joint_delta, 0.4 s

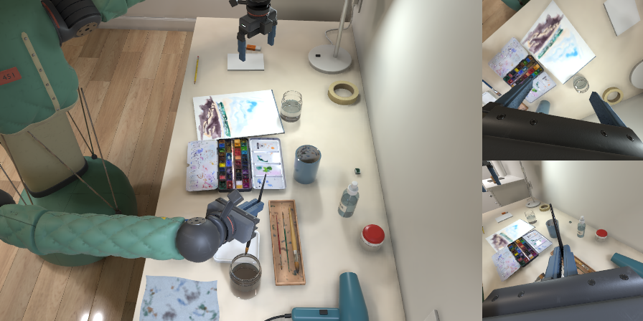R joints 85 8 -72 50 -49 66 -73, 996 199 274, -12 89 -43, 98 19 11, 6. L joints 145 84 -127 113 101 -104 29, 587 583 310, 0 0 -100, 0 100 0, 110. Torso joints 541. Camera 1410 -225 1146, -48 43 -77, 67 74 0

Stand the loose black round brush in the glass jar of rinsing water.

R498496506469508446574494
